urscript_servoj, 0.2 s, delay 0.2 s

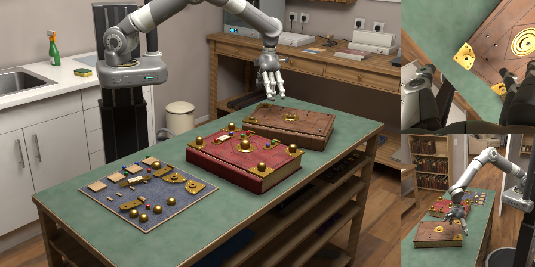R joints -55 51 34 81 -47 68 80, 204 628 1012, -3 0 -100, 100 -8 -3, 150, tips 0 -88 177, 30 124 157, 0 85 178, -30 125 157. Torso joints 867. Base. Camera 1832 -203 1616, -87 27 -42, 30 95 0
servoj([-0.9597, 0.8910, 0.5914, 1.4054, -0.8259, 1.1816, 1.4009])
rq_move(4)
set_thumb([0.000, -0.088, 0.177])
set_index([0.030, 0.124, 0.157])
set_middle([0.000, 0.085, 0.178])
set_ring([-0.030, 0.125, 0.157])
set_torso([0.867])
set_base([0.000, 0.000, 0.0000])

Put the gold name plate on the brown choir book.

servoj([-0.7879, 0.7589, 0.6369, 1.6377, -0.8085, 1.0839, 1.3725])
rq_move(58)
set_thumb([0.000, -0.074, 0.176])
set_middle([0.000, 0.065, 0.178])
set_ring([-0.030, 0.124, 0.158])
